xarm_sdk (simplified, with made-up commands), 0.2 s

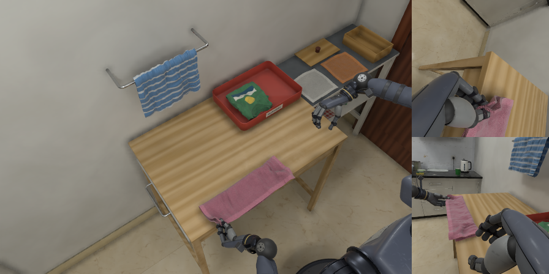R 558 -201 993, -37 48 -79, 51 82 26, 35, tips 15 22 124, 21 72 125, 4 72 125, -13 72 122, -28 74 110. L 487 344 841, 99 -7 -12, 3 -71 71, 0, tips 16 -38 126, 22 -53 126, 3 -51 126, -13 -47 122, -28 -49 109. Base. Camera 48 549 2099, 53 -24 -81, -50 -86 -8
right.set_servo_cartesian([557.5, -200.8, 993.2, 161.9, -33.6, 158.2])
right.set_gripper_position(310)
right.move_thumb(14.6, 21.9, 124.2)
right.move_index(21.0, 71.9, 125.2)
right.move_middle(3.9, 71.8, 125.2)
right.move_ring(-12.5, 72.4, 121.7)
right.move_little(-27.6, 74.0, 109.6)
left.set_servo_cartesian([487.0, 343.7, 841.3, 99.6, -44.2, 79.0])
left.set_gripper_position(0)
left.move_thumb(16.0, -38.1, 125.6)
left.move_index(21.6, -53.2, 126.4)
left.move_middle(2.7, -51.2, 125.8)
left.move_ring(-13.0, -46.6, 122.0)
left.move_little(-27.8, -48.7, 109.0)
base.move(0.0, 0.0, 0.0)

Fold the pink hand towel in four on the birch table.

right.set_gripper_position(312)
right.move_thumb(14.8, 22.4, 124.2)
right.move_index(20.9, 72.0, 125.2)
right.move_middle(4.0, 71.9, 125.1)
right.move_ring(-12.5, 72.5, 121.7)
right.move_little(-27.6, 74.2, 109.6)
left.move_thumb(21.7, -85.6, 97.0)
left.move_index(18.3, -25.8, 112.3)
left.move_middle(5.4, -38.0, 117.9)
left.move_ring(-13.0, -46.5, 122.0)
left.move_little(-27.5, -49.0, 108.7)
base.move(-0.1, 0.0, 0.0)
